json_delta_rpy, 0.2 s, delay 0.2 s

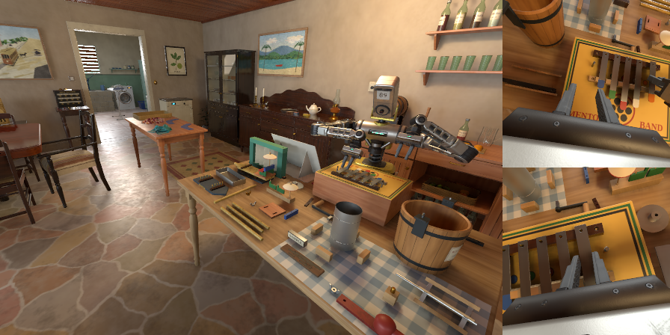R 473 -80 204, 53 -11 -84, -20 -98 0, 23. L 426 183 321, 53 -11 -84, -21 -98 0, 37. Base. Camera 1853 239 729, -74 -55 -39, -60 80 2

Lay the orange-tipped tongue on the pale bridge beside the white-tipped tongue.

{"right": {"position": {"x": 1.4, "y": 0.6, "z": -2.7}, "rotation": {"roll": 0.2, "pitch": -0.5, "yaw": -0.5}, "grip": 0.00}}
